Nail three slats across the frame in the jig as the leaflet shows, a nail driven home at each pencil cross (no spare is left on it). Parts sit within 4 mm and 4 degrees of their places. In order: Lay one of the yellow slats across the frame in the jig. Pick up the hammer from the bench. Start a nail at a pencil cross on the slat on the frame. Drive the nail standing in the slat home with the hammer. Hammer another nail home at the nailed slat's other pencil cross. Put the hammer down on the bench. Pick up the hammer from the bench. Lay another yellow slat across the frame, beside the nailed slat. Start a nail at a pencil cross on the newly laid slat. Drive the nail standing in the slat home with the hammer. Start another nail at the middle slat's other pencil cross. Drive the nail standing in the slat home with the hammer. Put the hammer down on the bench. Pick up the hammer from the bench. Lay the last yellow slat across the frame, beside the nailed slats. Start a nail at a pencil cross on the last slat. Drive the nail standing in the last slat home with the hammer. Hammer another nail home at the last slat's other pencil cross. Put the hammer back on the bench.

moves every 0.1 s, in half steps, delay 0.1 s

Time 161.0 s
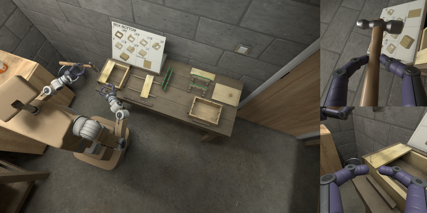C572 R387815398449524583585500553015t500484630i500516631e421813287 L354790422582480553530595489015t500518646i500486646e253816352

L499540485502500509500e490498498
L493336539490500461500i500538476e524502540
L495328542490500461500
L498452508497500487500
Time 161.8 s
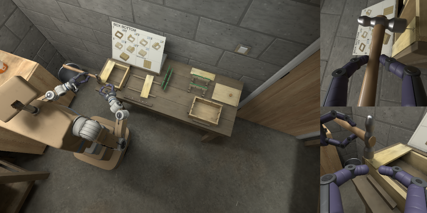C572 R387815397449524583585500553015t500484630i500516631e421814287 L355811416585492552514599492015t500518646i500486646e249815347

L495330542489502460500
L494426515
L497488497499500496500
hold
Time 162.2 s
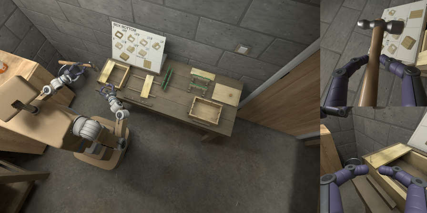C572 R387815398449524583585500553015t500484630i500516631e422814287 L354785423582478553533593487015t500518646i500485646e253816353

hold
hold
hold
hold
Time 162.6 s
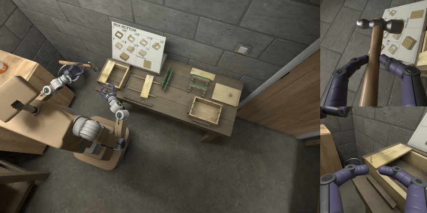C572 R387815397449524583585500553015t500484630i500516631e421814287 L354785423582477553534593487015t500518646i500486646e253816353

L494496490508498502500
L491496484516498504500
L495498487512498503500
L500518490503500505500
